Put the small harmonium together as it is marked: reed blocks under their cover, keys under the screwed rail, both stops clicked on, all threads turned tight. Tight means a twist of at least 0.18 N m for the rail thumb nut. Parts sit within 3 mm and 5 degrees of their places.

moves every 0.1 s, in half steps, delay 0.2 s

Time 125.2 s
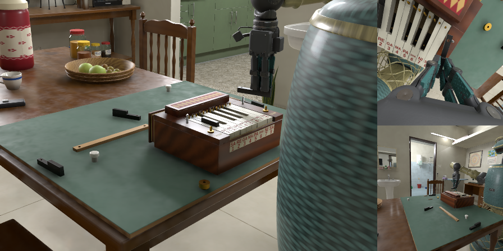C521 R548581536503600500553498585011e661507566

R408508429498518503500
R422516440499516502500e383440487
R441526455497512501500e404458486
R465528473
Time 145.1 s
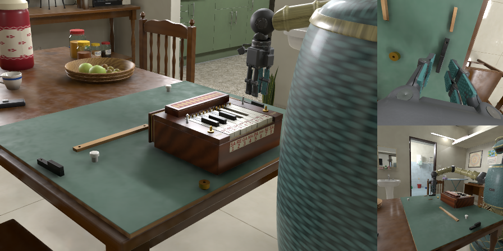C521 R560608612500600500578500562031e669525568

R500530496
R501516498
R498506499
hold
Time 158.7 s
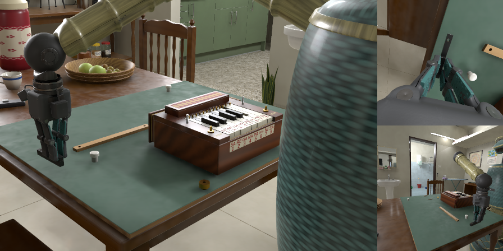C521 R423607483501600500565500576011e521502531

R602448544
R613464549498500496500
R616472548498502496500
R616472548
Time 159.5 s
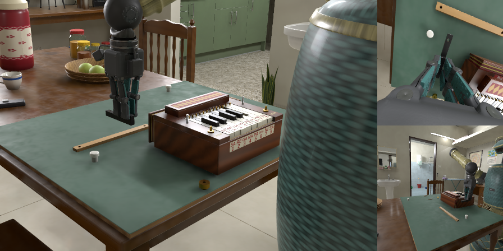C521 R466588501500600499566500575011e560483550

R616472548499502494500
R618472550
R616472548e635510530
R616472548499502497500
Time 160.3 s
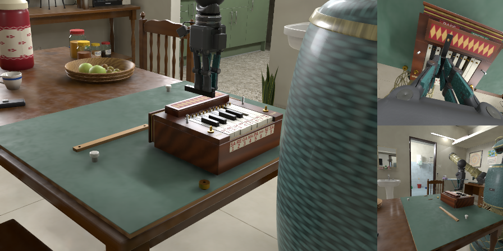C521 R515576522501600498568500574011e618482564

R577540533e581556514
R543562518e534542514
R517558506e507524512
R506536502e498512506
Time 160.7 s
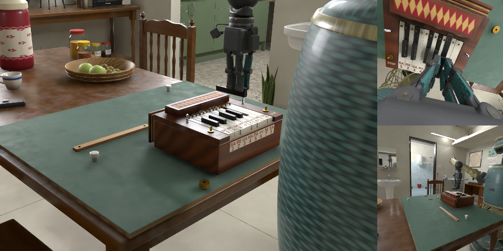C521 R534580530502600498568500573011e644493566

R503516499
hold
R498502499
R498500499
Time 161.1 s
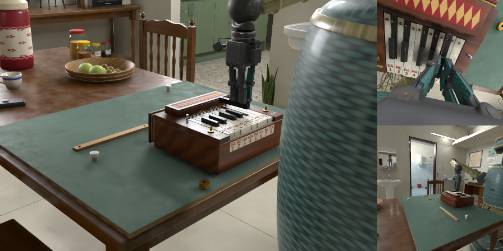C521 R536587531503600498568499573011e644497567

hold
R498502499
R498508499
R498508499
R500506500
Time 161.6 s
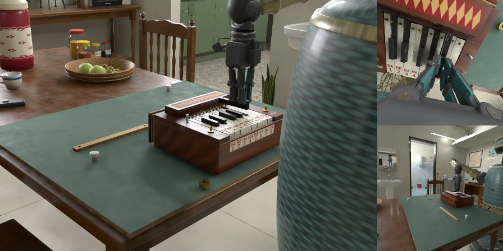C521 R536588531503600498568499573011e644497568

R500504500
R500504500
R498506499
R498508499
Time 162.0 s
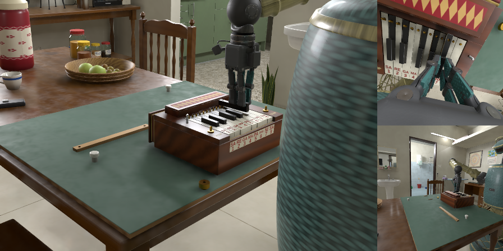C521 R536589531503600498568499573011e643497568

R498510499
R500508500499500502500
R500508500501500503500
R500508500
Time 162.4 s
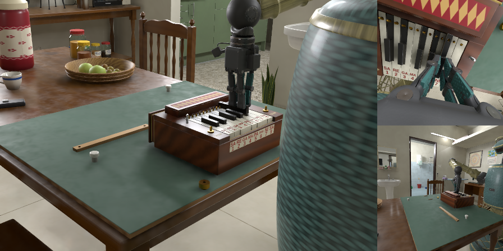C521 R536591531503600498568499573011e642498568

R498508499502500501500
R498506499502500501500
R500506500
R500506500502500501500
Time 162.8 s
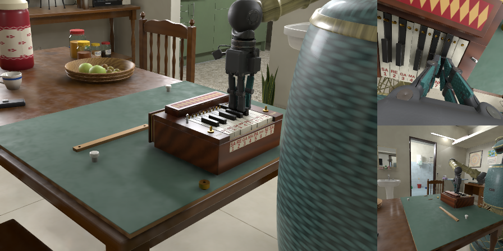C521 R536593530502600499568500573011e643498569

R500508500
R498508499
hold
R500502500500500500510
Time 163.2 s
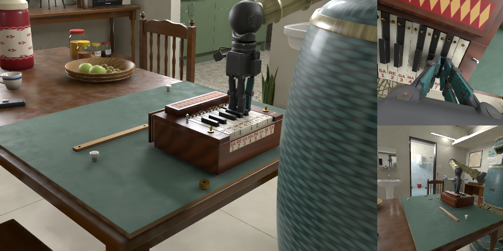C521 R536594530501600500568499573011e643499569

R500500500500500500505
hold
hold
hold
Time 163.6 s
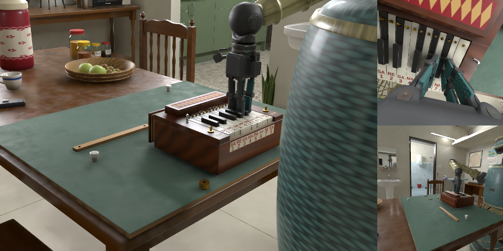C521 R536595531501600500569499573020e643499569

hold
R501486498
R497470498
R481450500500508500500
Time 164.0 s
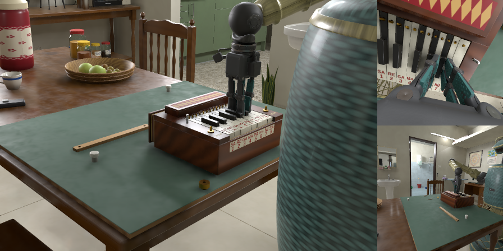C521 R536595530501600500569499573016e642499569

R457442504500518500522
R421460509500532500500
R389488510500546500500e386452496
R372504510500556500500
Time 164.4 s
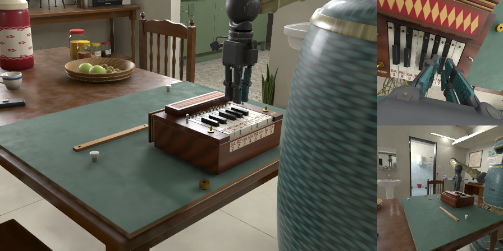C521 R533587531501600500572500570016e641494567

R369508511501560503500
R374508512501562503500
R376508511501560503500
R373508513501562503500
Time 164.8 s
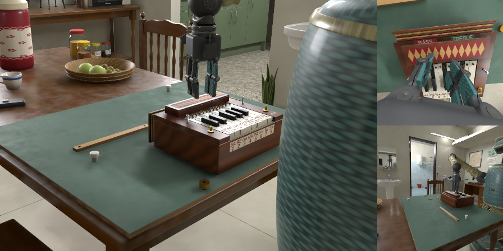C521 R506585533501600500593499536038e614484565

R371510512501562503500
R372510511502562501500
R374516512501562503500
R384538511501560503500e388520471
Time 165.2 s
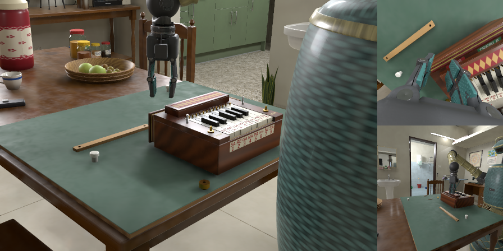C521 R480586536501600499600499491038e587480559

R404562509501558503500
R436580507501552503500
R469578504502540501500
R491558503502524501500
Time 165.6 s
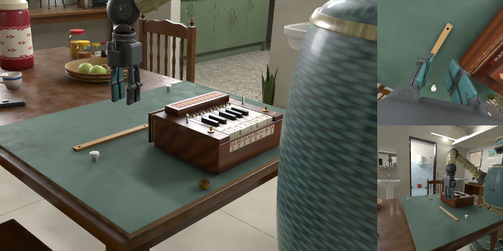C521 R455594538501600499586499449038e562483552

R498538503501510503500
R502518501
hold
hold
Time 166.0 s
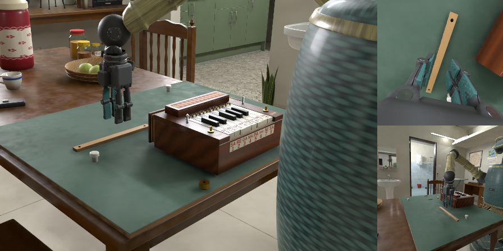C521 R451607538500600499574499433038e553488550

R500500500
hold
hold
R500502500
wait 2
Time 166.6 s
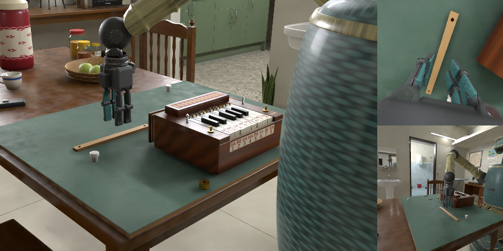C521 R451608538500600499574500433038e554488550

hold
R500506500501502498500
R500516500
R497528501
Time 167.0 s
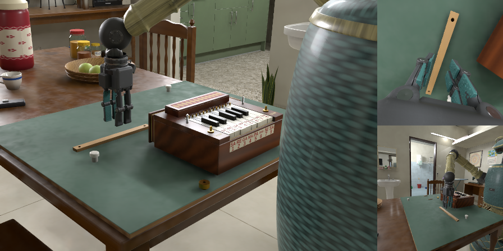C521 R451608539500600500574500433038e553488550

R494536501
R496536500
R497532498
R498522499500500500500
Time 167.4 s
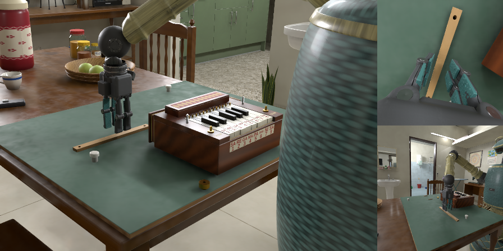C521 R451614539501600500573499432038e551491550

R500510500
R502504501
R503502499500500500474
R500500500
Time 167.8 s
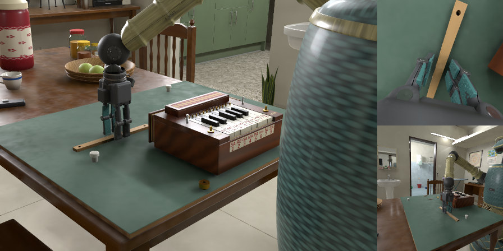C521 R450619539501600500573499432038e549493551

hold
hold
hold
hold
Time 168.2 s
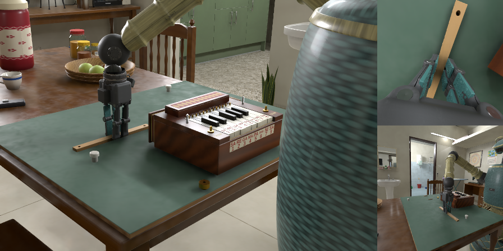C521 R450619539501600500573499432019e549493551

R501500498500500500504
hold
R501498498
R501498498
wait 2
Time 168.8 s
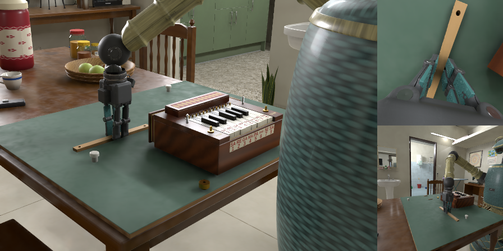C521 R450619539501600500573499432019e549493551

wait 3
R500488500
R500472500
R501448498
R504428498
R519410496
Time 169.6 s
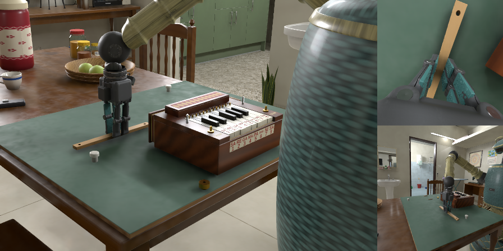C521 R451616539501600500573499432019e550492551

R539402494
R568414491
R591434487
R607454485
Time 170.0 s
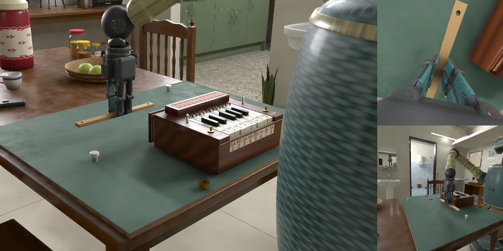C521 R455599538500600500573500432019e559482549

R616466486
R618474486
R617476485e608476505
R617474485499502497500e611480505
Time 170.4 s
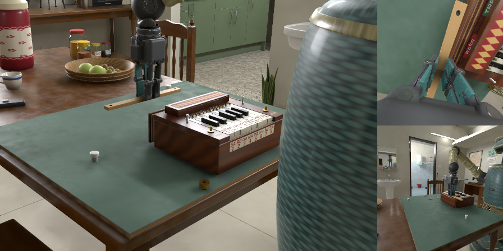C521 R476587535500600500573500432019e581471550

R617474485e614484500
R614478485e614490497
R611488486e611498498
R591508487e584504502
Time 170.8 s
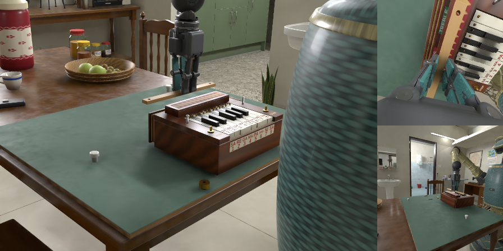C521 R501581532500600500573500431019e605466551

R568528491
R534534496
R511526498
R501514498
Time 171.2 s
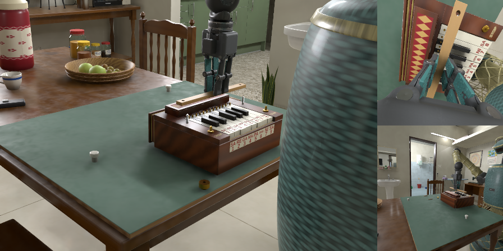C521 R521582530500600500573500431019e624467551

R500506500
hold
hold
hold
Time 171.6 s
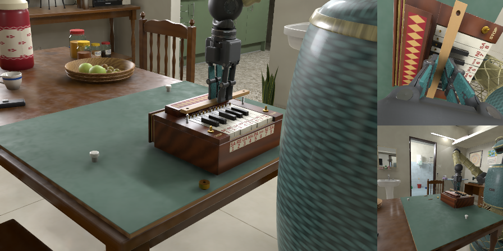C521 R522586529501600500573499431019e623467552

hold
R498498499
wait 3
R500502500
R500506500
R500508500500498500500
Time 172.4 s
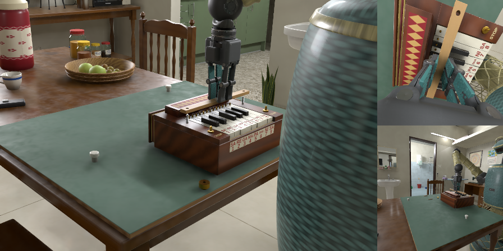C521 R522586530501600500573499431019e623467552

R500506500
R500504500
R500506500
R500508500
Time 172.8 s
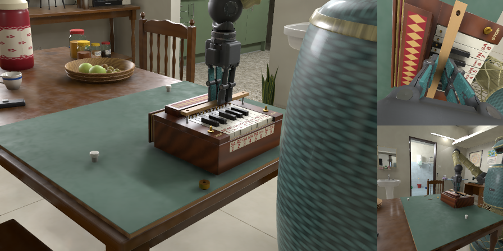C521 R522588530501600500573499432019e622468552

R498508499
R498508499
R500508500
R500508500
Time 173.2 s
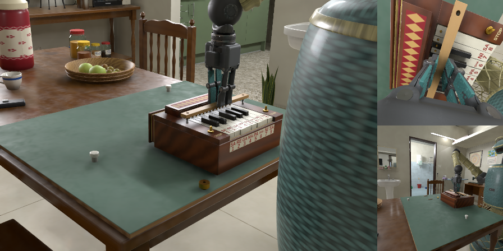C521 R522589530501600500573499432019e622468553

R500508500
R499508497
R499508497
R500508500
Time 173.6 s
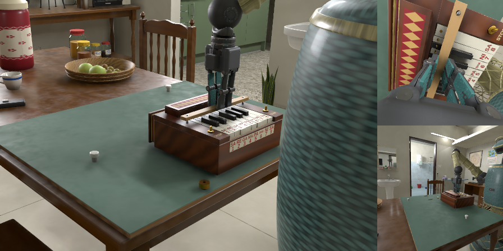C521 R522591530501600500573499432019e621469553

hold
R500500500500500500510
R501498498502500501505
hold
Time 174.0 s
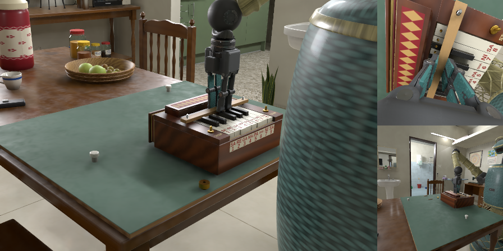C521 R522593530501600500573499432020e620469553

R498500499500500500500
hold
hold
hold
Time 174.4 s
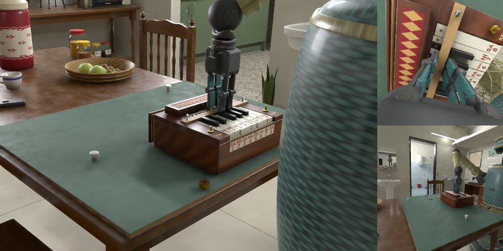C521 R522593530501600500573500432024e620469553

R501486498
R501470503
R508452522500492500500
R514444545500484500519
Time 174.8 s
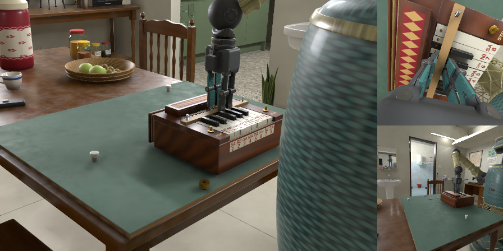C521 R522591530501600500573500432024e620468553

R524468582500474500500e573542523
R531500610500466500500e573564538
R536518625500462500500e568570539
R538520626501462498500e560566532
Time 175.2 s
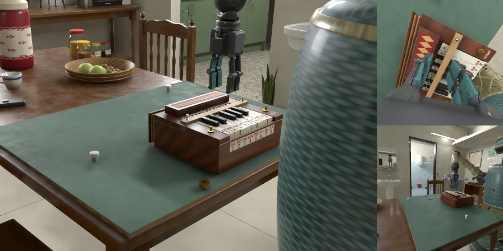C521 R525582539500600500581500441044e632472554

R537520624503460499500
R535528623503460499500
R534548614503460499500
R528570597503460499500
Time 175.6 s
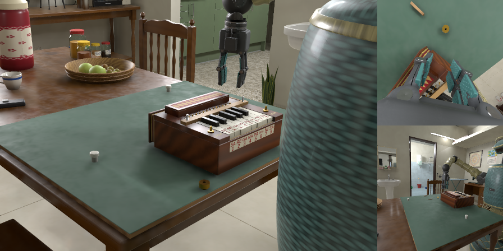C521 R534587569500600499595500470043e646487562

R518582564503464499500
R510582533503470499500
R502564511503480499500
R499540502502490501500
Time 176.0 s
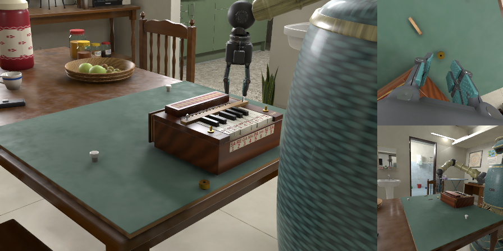C521 R539602587500600499600500496043e650499567

R498518499502496501500
hold
hold
hold
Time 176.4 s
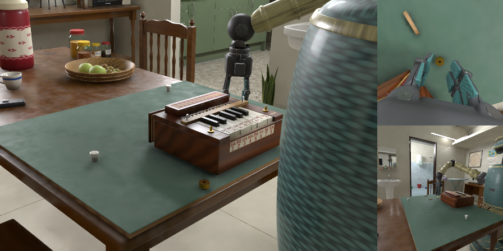C521 R539609588500600500600500504043e648503569

R498510499
R498524499498500499500
R498538499
R498542499
R498534499
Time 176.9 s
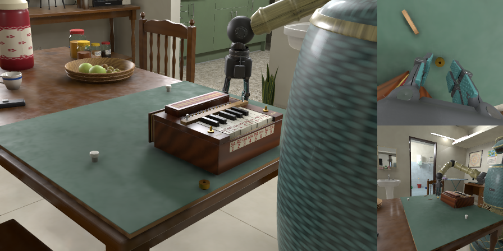C521 R539612588500600500600500504043e647503570

R498518499
hold
R501500498
R500500500501500498471
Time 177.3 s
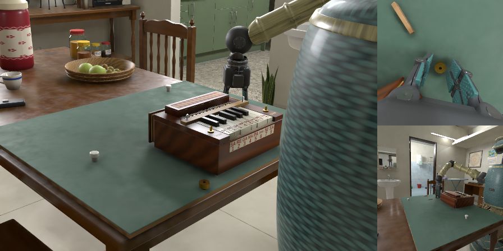C521 R539619588500600499600500504043e644505571

hold
R498498499500500500500
hold
hold
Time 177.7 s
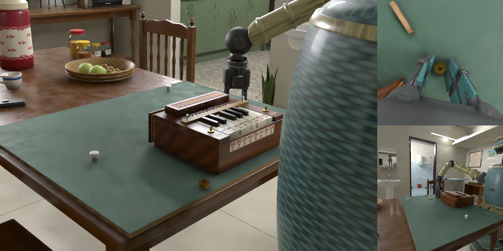C521 R539619588501600500600499504025e643505571

hold
R498488499
R501474498
R501464498500492500500
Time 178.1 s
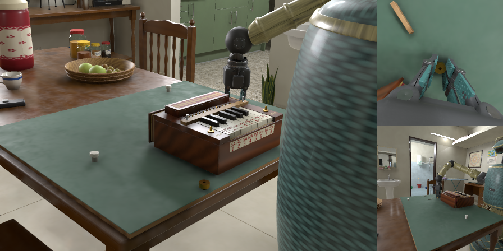C521 R539619588501600499600499504021e644505571

R499460497500480500500
R499460497500462500500
R499460494501444498500
R498460492501424498500
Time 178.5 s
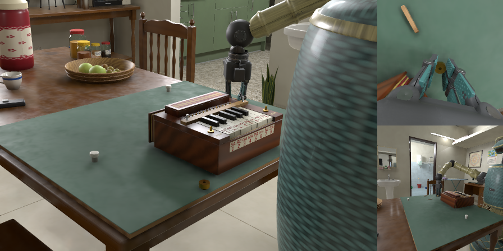C521 R539614588500600500600500508021e646504570

R498460489500408500500
R500462486500398500500
R501462484500392500500e523518501
R500464478501390498500
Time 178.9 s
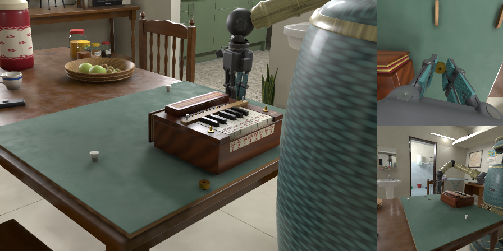C521 R539604586500600500580500560021e650504569

R499468476501390498500
R500470471500390500500
R501472469500392500500
R502476468500390500500
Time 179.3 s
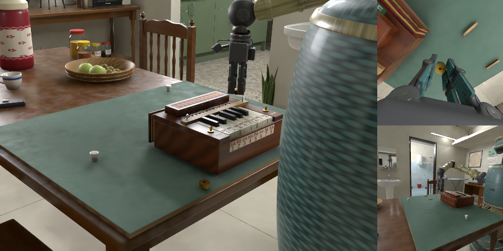C521 R539596582500600501511499599021e654507569

R500480467500392500500
R499482464498392499500
R499484461499390497500
R499484461501388498500
